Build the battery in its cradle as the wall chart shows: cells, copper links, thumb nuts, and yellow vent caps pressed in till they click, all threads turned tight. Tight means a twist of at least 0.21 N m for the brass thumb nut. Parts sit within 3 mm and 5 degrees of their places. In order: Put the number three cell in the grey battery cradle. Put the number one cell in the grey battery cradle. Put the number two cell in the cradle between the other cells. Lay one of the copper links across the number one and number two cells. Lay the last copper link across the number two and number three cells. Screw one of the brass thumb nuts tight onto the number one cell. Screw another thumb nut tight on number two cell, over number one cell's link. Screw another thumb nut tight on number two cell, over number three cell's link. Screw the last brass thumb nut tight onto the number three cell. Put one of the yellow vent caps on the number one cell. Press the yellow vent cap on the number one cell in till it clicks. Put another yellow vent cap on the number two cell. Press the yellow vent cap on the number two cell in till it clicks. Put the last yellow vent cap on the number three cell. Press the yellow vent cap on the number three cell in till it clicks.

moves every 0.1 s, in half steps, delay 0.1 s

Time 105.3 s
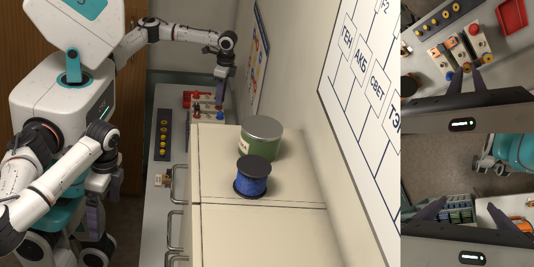C537 R461746482500600500522500597128e418700424 L545771672500600500542500591026e472708689

L500502502500614500500
L500502502500614500500e498494498
L500502502500614500500
L500502502500614500500
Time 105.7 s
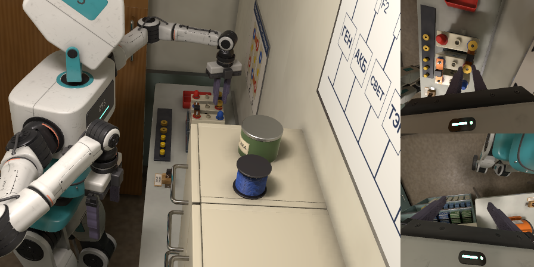C537 R461746482500600500522500597128e418699424 L545771672500600500597500526026e472708689

L502502502500616500500
L502502502500616500500
L502502502502614500500
L502502502502606500510
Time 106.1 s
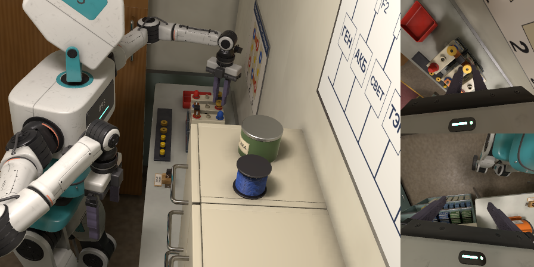C537 R461746482500600500522500597128e418699424 L544771672500600499581500442026e472708689

L502502502500566500500
L504502503500522498500
L504502503500504498500
hold
